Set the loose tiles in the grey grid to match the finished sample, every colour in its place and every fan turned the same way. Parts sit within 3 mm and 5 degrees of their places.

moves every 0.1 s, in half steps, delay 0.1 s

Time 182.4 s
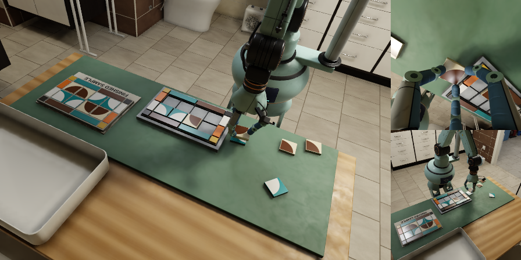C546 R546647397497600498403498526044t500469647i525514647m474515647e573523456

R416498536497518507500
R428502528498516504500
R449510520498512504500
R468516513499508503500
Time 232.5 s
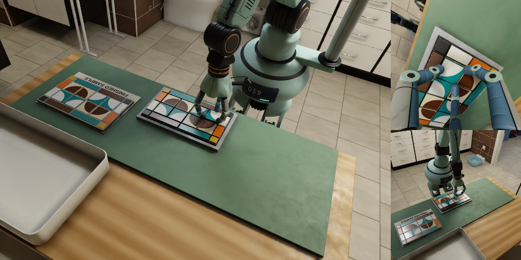C546 R530653415504599490457493410044t500466646i524512647m474513647e564522462

R502504496515500505500
R501502497512500504500
R500500500
hold
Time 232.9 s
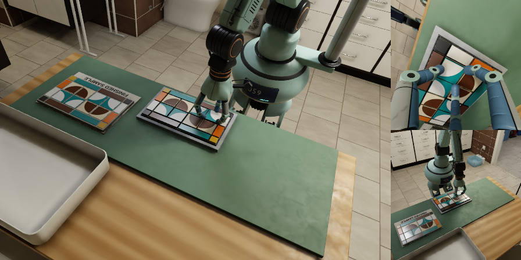C546 R530653415502600498457499410044t500466646i524512647m474513647e564524460

hold
Rt500509498i485493493m515493494
Rt500504499i494498497m506498497
Rt500499500i504504499m497503499
Rt500497501i508506500m493505500
Rt500496501i509507500m492505500
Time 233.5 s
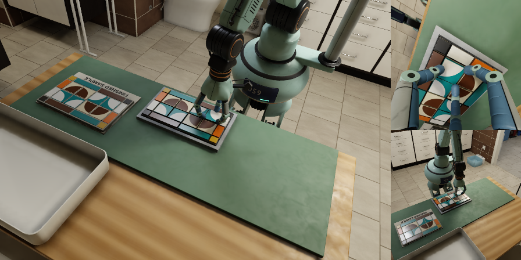C546 R530653415502600498457499410045t500467646i525513646m474515646e564524460

Rm495503501
Ri502502500
hold
R500498500
R500494500
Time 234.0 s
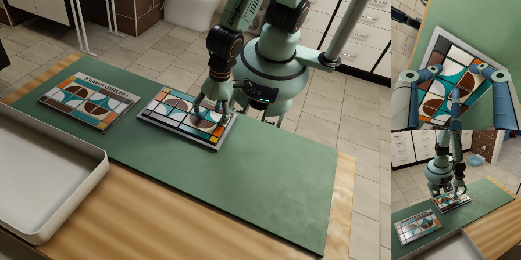C546 R530653415502600498457499410059t500463647i532519647m468518647e564524460

R500484500
R500474500
R500476500
R500488500
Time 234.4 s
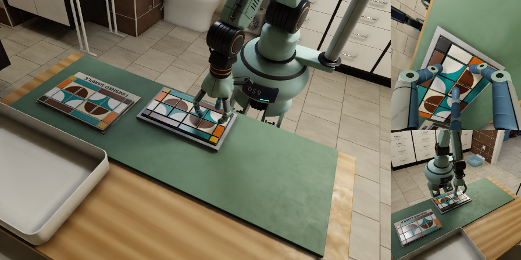C546 R530649415502600498457499410059t500463647i532519647m468518647e566522462

hold
hold
R500490500t500494500i505503500m495503500
R498478501t500482500i515509500m485509500
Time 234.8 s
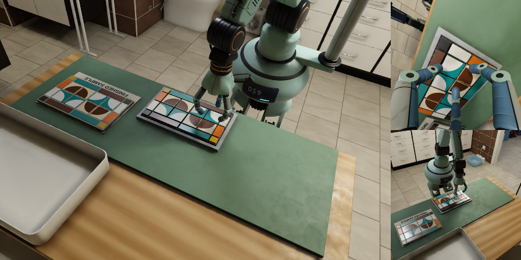C546 R530648415502600498457499410059t500463647i532519647m468518647e567521463

R493460504t500472500i525514500m475515500
R489444509t500466500i532518500m469518500
R481434512t500472500i524513500
R476436518t500485500i516509499m484509499
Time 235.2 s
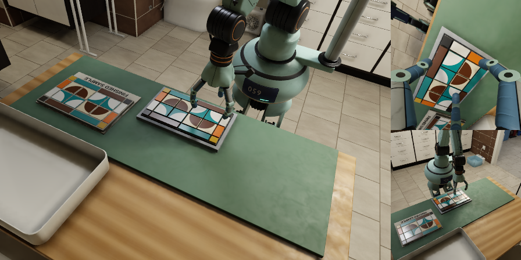C546 R529640416502600498457499410112t500435648i555532648m445532648e569519467

R479452515t500493499m493504499
R485470509t500496499
R492488505t500498499
hold
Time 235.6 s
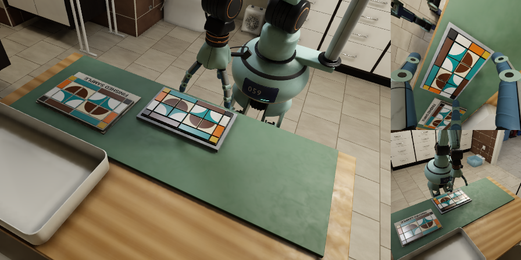C546 R524629419502600497457498410142t500417647i571541647m429541647e572516472

R500500500
hold
hold
hold
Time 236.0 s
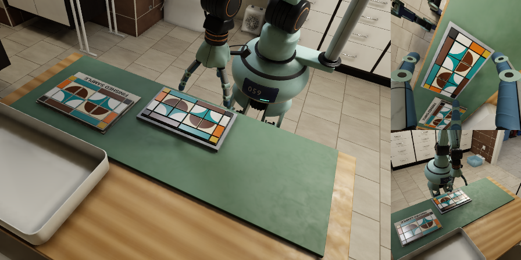C546 R524629419502600498457499410142t500418646i571541647m429541647e572516472

hold
hold
hold
hold
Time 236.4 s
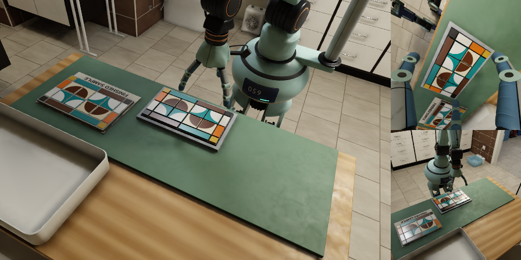C546 R524629419502600498457499410142t500418646i571541647m429541647e572516472

done
